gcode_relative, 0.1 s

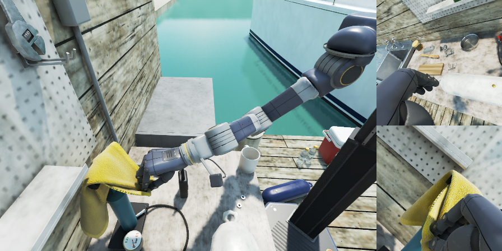R 723 -379 1135, 43 -25 -87, 76 -43 50, 0, tips 16 38 124, 22 53 126, 3 49 125, -12 47 122, -28 49 109. L 473 -14 1407, 0 0 -100, -100 0 0, 96, tips 15 12 123, 21 -106 124, 4 -106 125, -13 -107 122, -28 -104 102. Camera 820 -91 1575, -50 -59 -63, -75 66 -1

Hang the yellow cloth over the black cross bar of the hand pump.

T1 M100 (thumb) -2.4 -12.0 13.4
T1 M100 (index) 2.6 12.4 8.1
T1 M100 (middle) -1.3 8.9 3.5
T1 M100 (ring) -1.0 5.7 0.0
T1 M100 (little) -1.1 4.3 1.0
